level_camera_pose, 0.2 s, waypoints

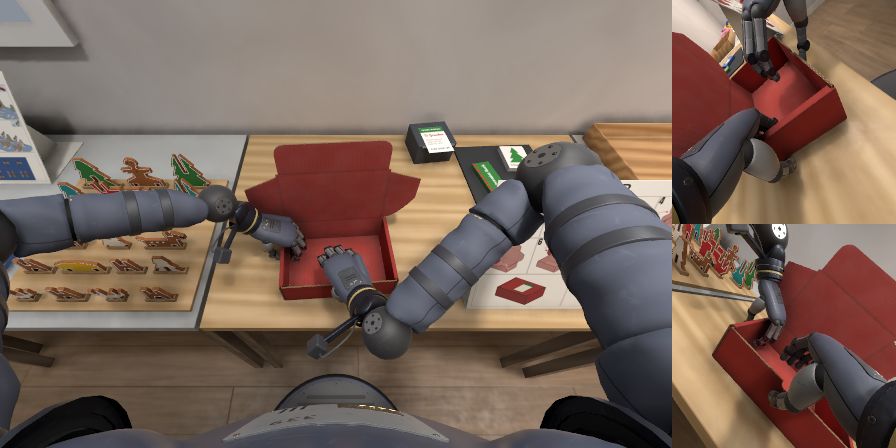R -10 577 256, -16 93 34, -38 -38 84, 52, tips 15 13 124, 21 80 125, 4 80 125, -13 80 122, -27 83 109. L -124 627 335, 0 100 0, -100 0 -4, 26, tips 14 -27 124, 21 -67 126, 4 -67 126, -13 -68 122, -28 -69 109. Base. Head 0 56. Camera 1449, 0 82 57, 100 0 0
R498644314484593534462462584052t500500500i500500500m500500500r500500500l500500500 L469657334500600500400500496026t500500500i500500500m500500500r500500500l500500500 B500500500 E500500

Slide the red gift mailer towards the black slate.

R497644314484593534462462584051 L469657334500600500400500497025t500499500 B506500500
